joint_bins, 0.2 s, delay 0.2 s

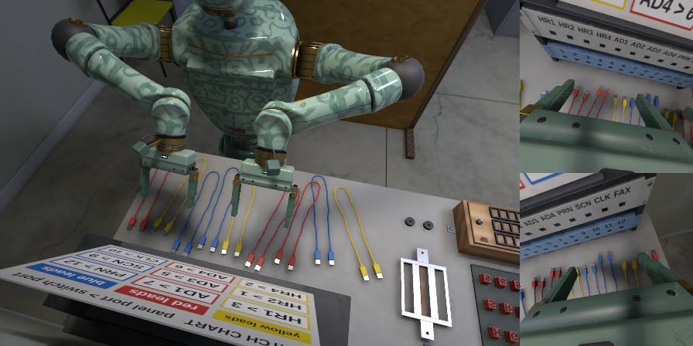R joints 138 15 -113 100 105 -81 -66, 598 -38 180, 60 -2 -80, -6 -100 -1, 110. L joints 138 44 -114 114 93 -77 -83, 606 193 191, 67 -1 -74, -1 -100 0, 110. Torso joints 213. Base. Camera 905 270 805, -55 -14 -82, -22 97 -2

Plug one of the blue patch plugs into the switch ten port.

117 124 117 139 94 131 156 56 128 128 128 128 128 128 128 255 128 128 128 128
